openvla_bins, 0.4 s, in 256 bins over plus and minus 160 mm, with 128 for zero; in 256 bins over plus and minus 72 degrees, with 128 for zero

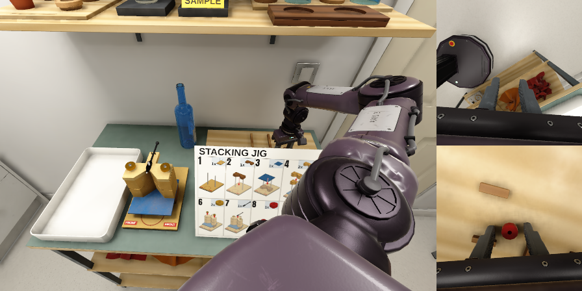R 275 27 860, 0 70 72, -96 21 -21, 45. L -433 360 321, 0 69 72, -75 -48 45, 30. Base. Head -49 46. Camera 1513, 0 -69 -72

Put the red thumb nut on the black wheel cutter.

128 128 128 128 128 128 37 128 128 128 128 128 128 70 128 128 128 128 128
